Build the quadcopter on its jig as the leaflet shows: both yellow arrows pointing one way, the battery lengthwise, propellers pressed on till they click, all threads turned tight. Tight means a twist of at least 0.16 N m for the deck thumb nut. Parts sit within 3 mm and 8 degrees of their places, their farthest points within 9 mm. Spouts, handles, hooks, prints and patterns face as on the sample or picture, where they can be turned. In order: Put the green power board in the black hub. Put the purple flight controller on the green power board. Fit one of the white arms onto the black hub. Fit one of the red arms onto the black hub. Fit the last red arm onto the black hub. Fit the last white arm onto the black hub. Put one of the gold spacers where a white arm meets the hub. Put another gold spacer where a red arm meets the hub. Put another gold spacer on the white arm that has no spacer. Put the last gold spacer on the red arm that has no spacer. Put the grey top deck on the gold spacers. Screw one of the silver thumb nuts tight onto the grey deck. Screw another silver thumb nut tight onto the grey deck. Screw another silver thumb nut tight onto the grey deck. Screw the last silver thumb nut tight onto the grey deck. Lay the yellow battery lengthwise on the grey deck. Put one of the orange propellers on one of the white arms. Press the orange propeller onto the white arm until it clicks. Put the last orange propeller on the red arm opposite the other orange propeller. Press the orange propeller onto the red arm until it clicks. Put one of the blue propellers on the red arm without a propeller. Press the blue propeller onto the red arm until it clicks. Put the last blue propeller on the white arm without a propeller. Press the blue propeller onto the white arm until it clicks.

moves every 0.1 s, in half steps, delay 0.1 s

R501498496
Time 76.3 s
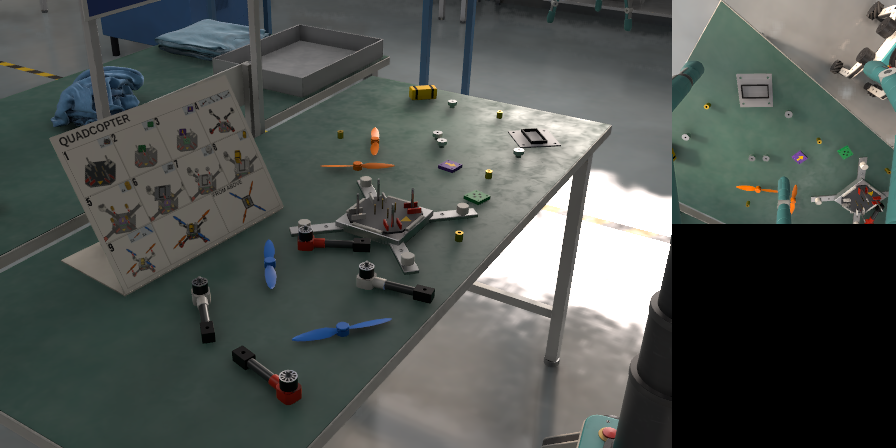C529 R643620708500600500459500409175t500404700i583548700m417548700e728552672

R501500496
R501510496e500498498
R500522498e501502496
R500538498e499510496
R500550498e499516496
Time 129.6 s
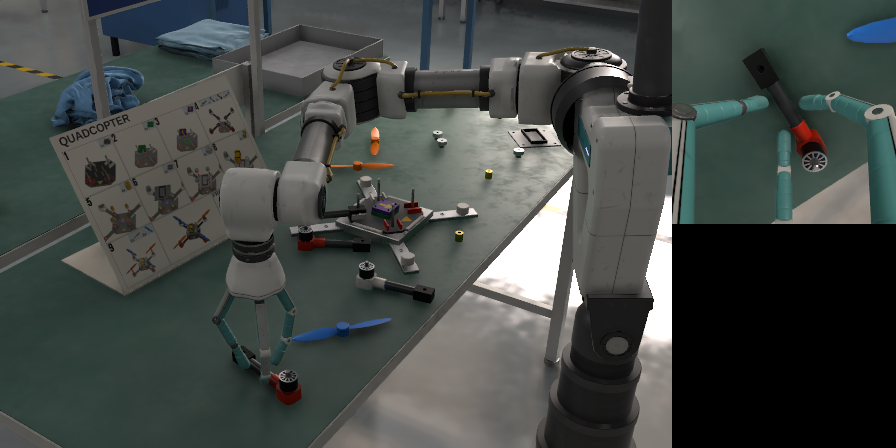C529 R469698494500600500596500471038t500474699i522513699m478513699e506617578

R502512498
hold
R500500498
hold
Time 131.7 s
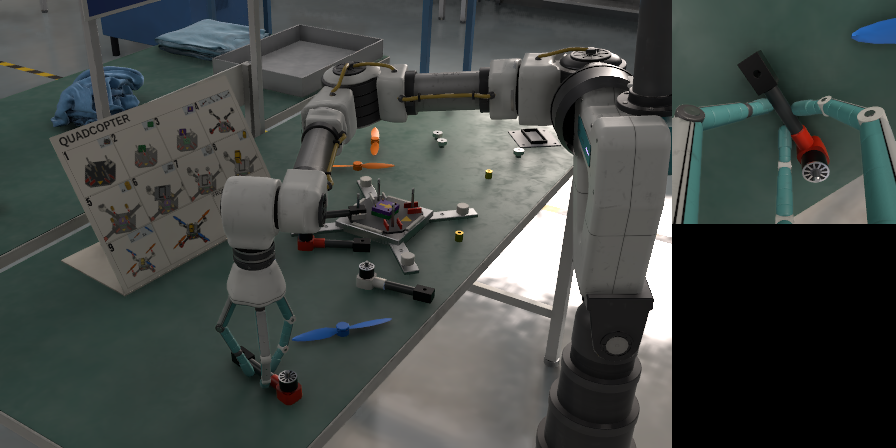C529 R469700494500600500596500471023t500481699i513508697m483511700e506619578

R500436498
R500420498
R502422498
R502440498
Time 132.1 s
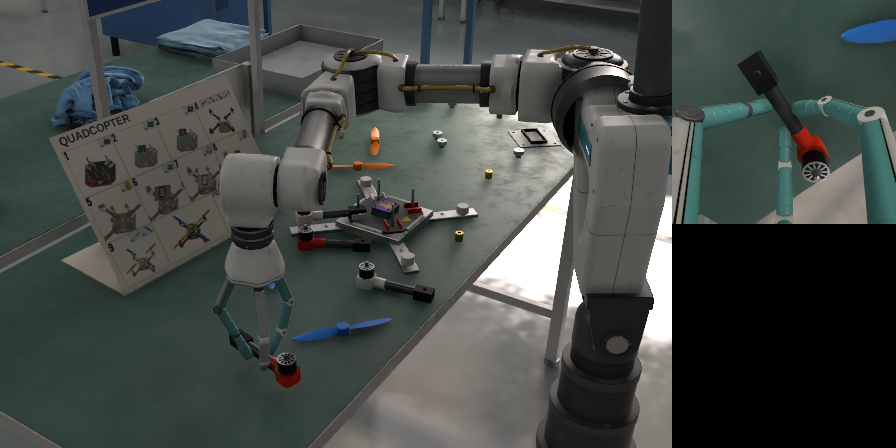C529 R469690494500600500596500471023t500481699i513508697m483511700e506613578

R502462498
hold
hold
hold
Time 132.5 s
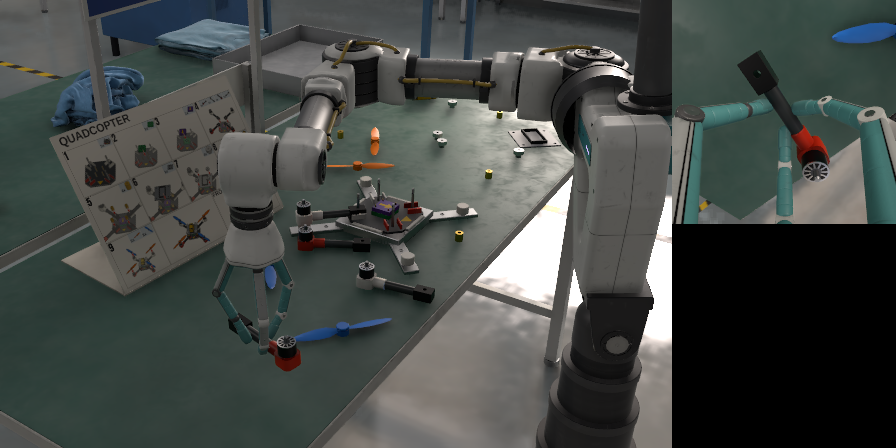C529 R469684494500600500596500471023t500481699i513508697m483511700e506609578

hold
R501488496
R503478496
R503456496
R504440499502502500500
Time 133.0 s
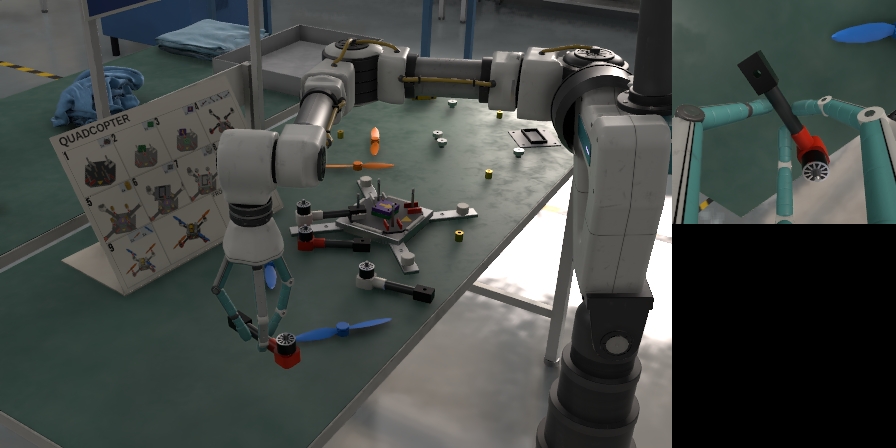C529 R469683494500600500596500471023t500481699i513508697m483511700e506609578

R507438504502510500500
R517450508500522500500
R533470517500544500500e509478528
R548484526500564500500
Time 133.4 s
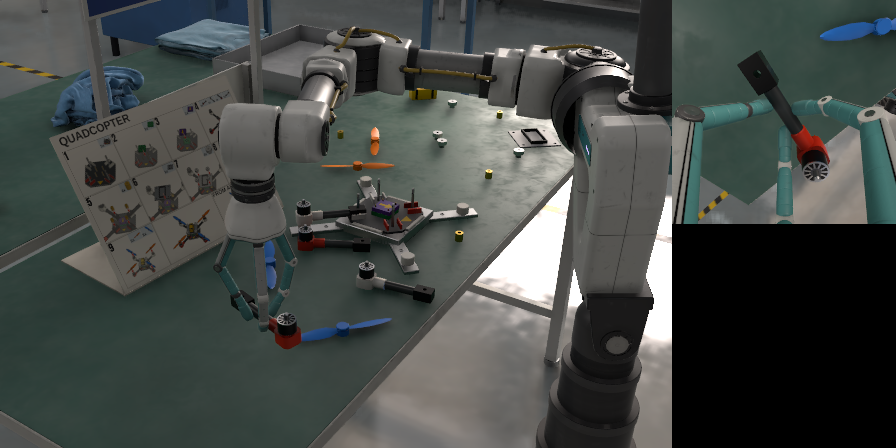C529 R471674494500600500593500464023t500481699i513508697m483511700e506604579

R557494530500576500500
R555496530500574498500
R540498523500556498500
R526498513500534498500
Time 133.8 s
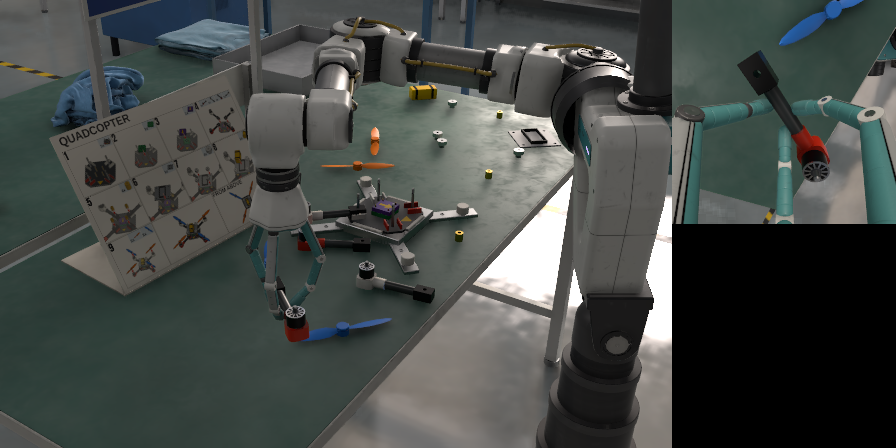C529 R479673500500600500572500430023t500481699i513508697m483511700e508602586

hold
hold
hold
hold
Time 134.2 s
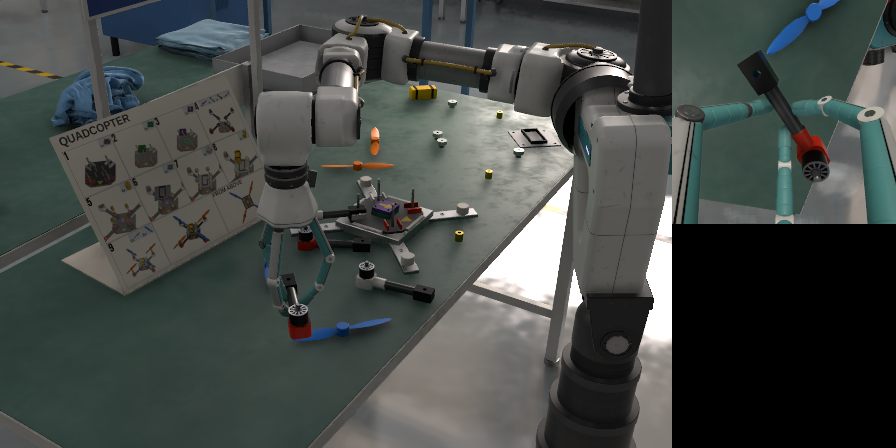C529 R481673501500600500564500423023t500481699i513508697m483511700e509602588

B499498500
B497492500
B494483500
R504496503500502502500 B490472500
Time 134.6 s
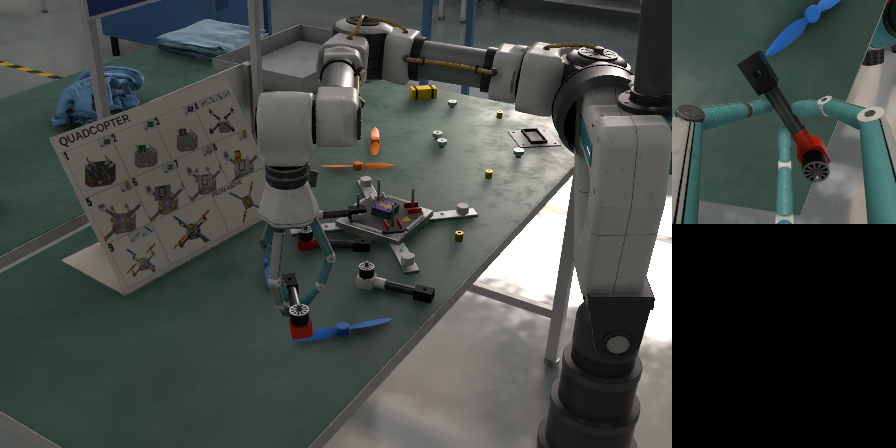C529 R482673502501600500564500423023t500481699i513508697m483511700e510602589

B486462500
B483454500
B481449500
B479444500
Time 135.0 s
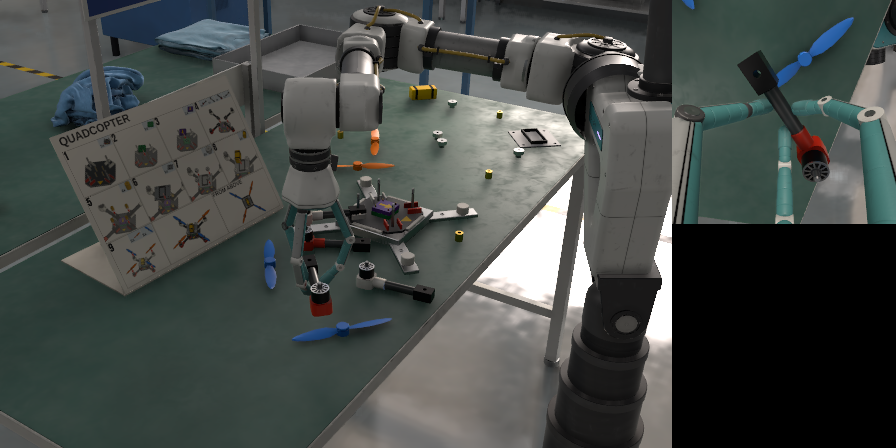C529 R490673518500600500563500423023t500481699i513508697m483511700e517602604

B477440500
B476436500
B476434499
B476434499
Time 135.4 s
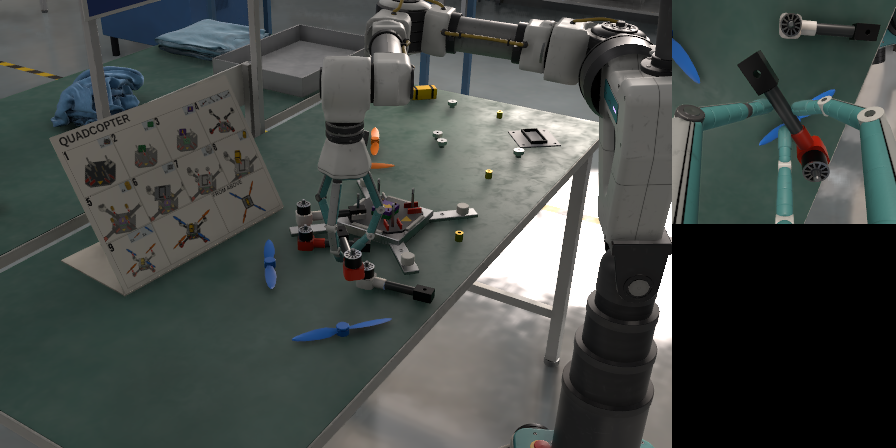C529 R503673542500600500564500423023t500481699i513508697m483511700e530602627

B476435500
B477438500
B478442500
B480448499
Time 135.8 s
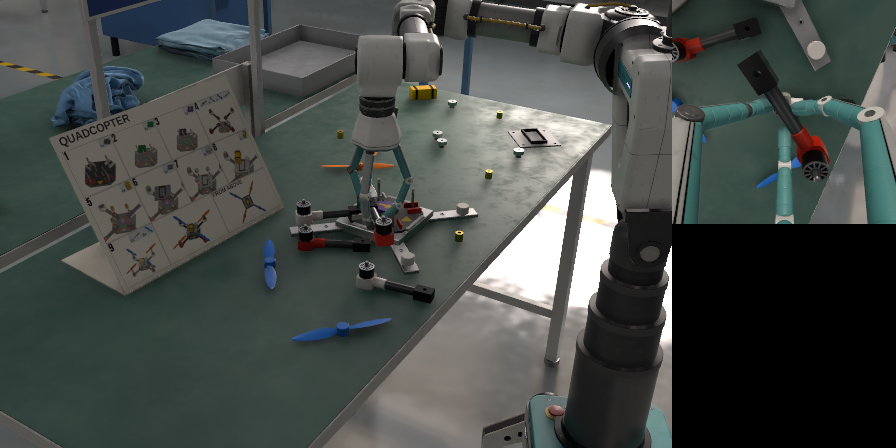C529 R516672569500600500563500423023t500481699i513508697m483511700e543602653

B483454500
B486462500
B489470500
B493479499
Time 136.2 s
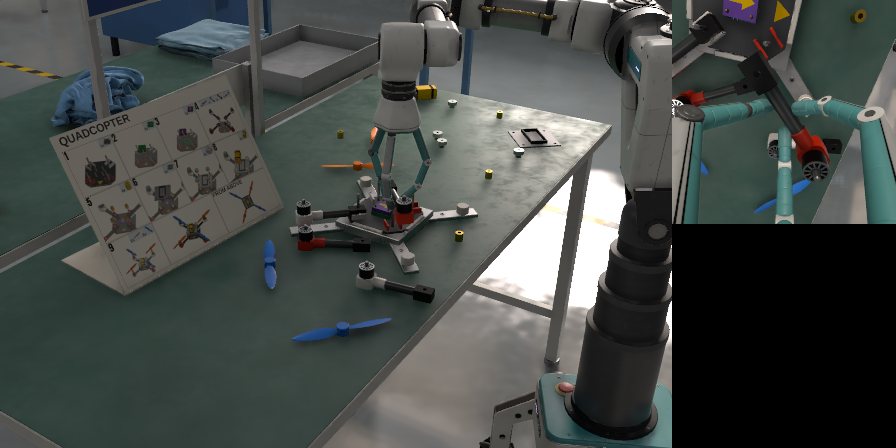C529 R526673586500600500563500423023t500481699i513508697m483511700e553602671

B496489500
hold
hold
hold
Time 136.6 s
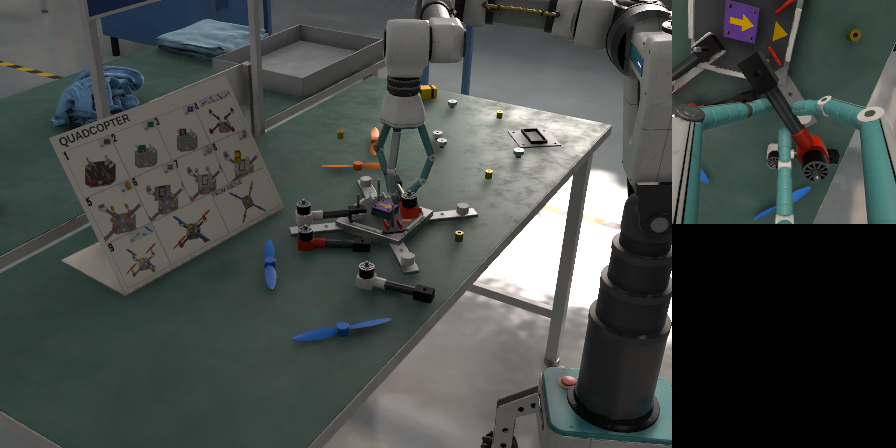C529 R528673590500600500563500423023t500481699i513508697m483511700e556602676

hold
hold
hold
hold
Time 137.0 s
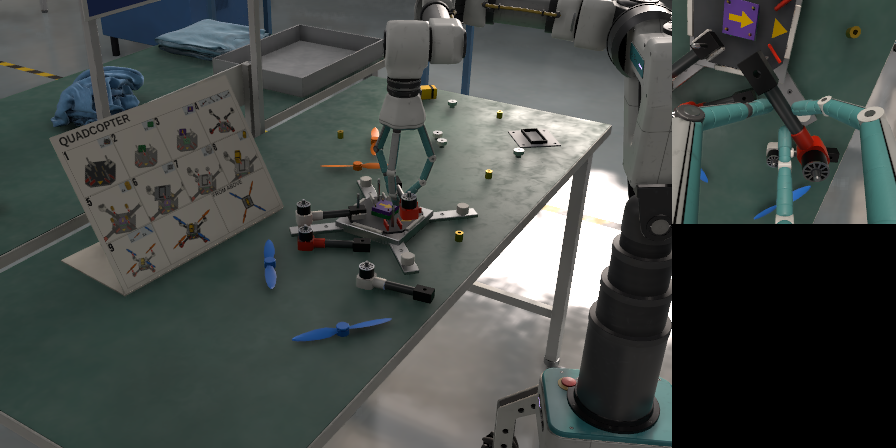C529 R528673589500600500563500423023t500481699i513508697m483511700e556602676

hold
hold
hold
R502510500
R502522500500498500500
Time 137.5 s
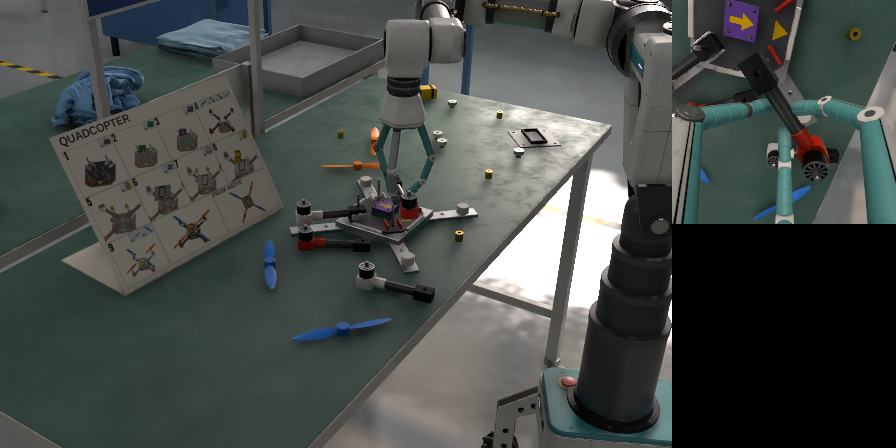C529 R528673590500600500563500423023t500481699i513508697m483511700e556602677

R502532500
R502532498
R500522498
hold
